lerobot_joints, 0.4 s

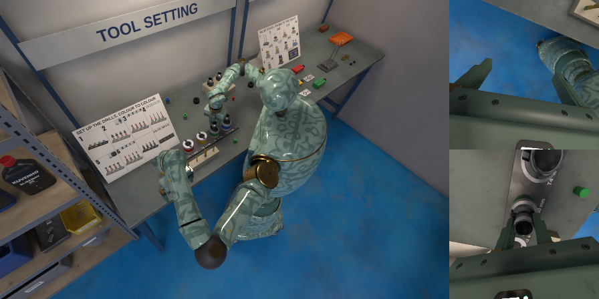R joints 88 37 -86 124 -135 114 -38, 379 -121 99, 0 0 -100, -100 5 0, 32. L joints 122 79 -94 126 154 -131 71, 353 354 242, -1 0 -100, -42 -91 0, 110. Torso joints 320. Base. Camera 120 653 1069, 13 -54 -83, -94 -33 7
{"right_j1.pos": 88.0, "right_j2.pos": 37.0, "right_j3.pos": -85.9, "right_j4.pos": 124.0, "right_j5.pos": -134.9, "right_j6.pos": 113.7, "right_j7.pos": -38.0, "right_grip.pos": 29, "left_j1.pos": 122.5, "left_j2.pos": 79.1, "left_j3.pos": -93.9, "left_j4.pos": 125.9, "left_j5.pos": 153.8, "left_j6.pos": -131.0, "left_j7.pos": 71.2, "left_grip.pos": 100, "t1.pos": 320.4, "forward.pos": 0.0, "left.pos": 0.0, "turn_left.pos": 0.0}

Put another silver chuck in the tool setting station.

{"right_j1.pos": 87.9, "right_j2.pos": 37.0, "right_j3.pos": -86.0, "right_j4.pos": 124.1, "right_j5.pos": -135.0, "right_j6.pos": 113.6, "right_j7.pos": -37.9, "right_grip.pos": 42, "left_j1.pos": 122.5, "left_j2.pos": 79.1, "left_j3.pos": -93.9, "left_j4.pos": 125.9, "left_j5.pos": 153.8, "left_j6.pos": -130.9, "left_j7.pos": 71.2, "left_grip.pos": 100, "t1.pos": 320.6, "forward.pos": 0.0, "left.pos": 0.0, "turn_left.pos": 0.0}
